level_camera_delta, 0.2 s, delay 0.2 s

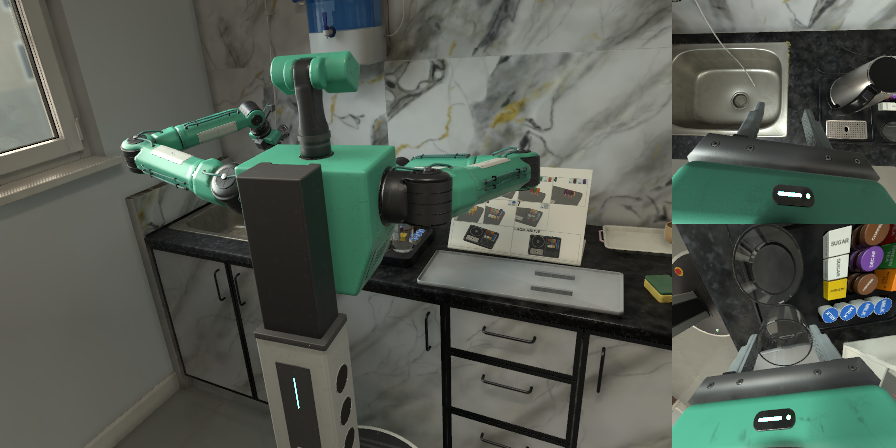R 150 690 1514, 1 100 0, 49 -1 87, 73. L -258 460 1777, 24 81 53, 79 15 -59, 56. Base. Camera 804, -4 39 92, 99 10 0

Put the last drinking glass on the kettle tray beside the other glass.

R495511503500500500493 L500500500500500500500 B500500500
